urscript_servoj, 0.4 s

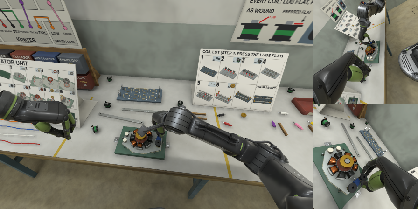R joints 42 27 -57 121 23 -92 51, 434 -50 867, 0 0 -100, 97 26 0, 22, tips 15 26 125, 24 63 125, 6 63 125, -11 43 56, -22 42 51. L joints 76 81 -67 123 110 -66 -29, 359 247 1006, -1 0 -100, -35 94 0, 0, tips 16 -46 123, 24 -50 126, 6 -47 124, -10 -42 58, -22 -41 53. Torso joints 406. Base. Head -6 46. Camera 102 -6 1377, 69 -7 -72, -10 -100 0
servoj([0.7288, 0.4726, -1.0000, 2.1042, 0.4078, -1.6020, 0.8943]) # right
rq_move(195) # right
set_thumb([0.015, 0.026, 0.125]) # right
set_index([0.024, 0.063, 0.125]) # right
set_middle([0.006, 0.063, 0.125]) # right
set_ring([-0.011, 0.043, 0.056]) # right
set_little([-0.022, 0.042, 0.051]) # right
servoj([1.3309, 1.4056, -1.1717, 2.1544, 1.9262, -1.1567, -0.5024]) # left
rq_move(255) # left
set_thumb([0.016, -0.046, 0.123]) # left
set_index([0.024, -0.050, 0.126]) # left
set_middle([0.006, -0.047, 0.124]) # left
set_ring([-0.010, -0.042, 0.058]) # left
set_little([-0.022, -0.041, 0.053]) # left
set_torso([0.406])
set_base([0.000, 0.000, 0.0000])
set_head([-0.0988, 0.7992])

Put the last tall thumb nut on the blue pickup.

servoj([0.8532, 0.6361, -1.0121, 1.9444, 1.0838, -1.1790, -0.0333]) # right
rq_move(167) # right
set_thumb([0.015, 0.023, 0.125]) # right
set_index([0.024, 0.071, 0.125]) # right
set_middle([0.006, 0.071, 0.125]) # right
set_ring([-0.010, 0.040, 0.063]) # right
set_little([-0.022, 0.039, 0.057]) # right
servoj([1.3299, 1.4074, -1.1720, 2.1530, 1.9277, -1.1562, -0.5056]) # left
set_thumb([0.016, -0.052, 0.121]) # left
set_index([0.023, -0.046, 0.123]) # left
set_middle([0.006, -0.045, 0.123]) # left
set_ring([-0.010, -0.042, 0.057]) # left
set_base([0.000, 0.000, 0.0005])
set_head([-0.0988, 0.8009])
